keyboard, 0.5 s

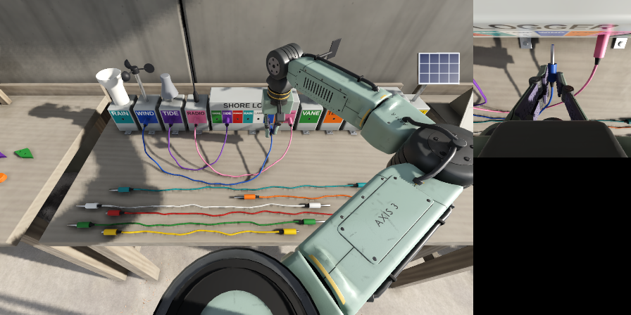R 118 491 531, 0 100 9, 100 0 0, 13. Base. Head 0 50. Camera 563, 0 77 64, 100 0 0

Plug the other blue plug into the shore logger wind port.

> a1 r1 w11 x13
